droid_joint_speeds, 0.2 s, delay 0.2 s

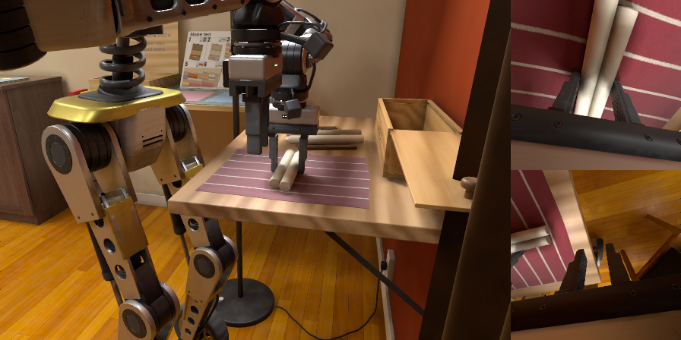R joints 57 36 -68 112 -114 100 -128, 384 -125 121, 0 0 -100, 28 -96 0, 28. L joints 50 28 -84 106 53 -88 4, 340 67 14, 0 0 -100, -96 -29 0, 44. Torso joints 445. Base. Camera 645 -569 271, -48 80 -35, 86 51 -1

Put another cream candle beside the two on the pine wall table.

[0.00, 0.00, 0.00, 0.00, 0.00, 0.00, 0.00, 0.74, 0.07, 0.02, 0.06, 0.12, 0.09, -0.13, 0.05, 0.60, 0.000, 0.000, 0.000, 0.00]
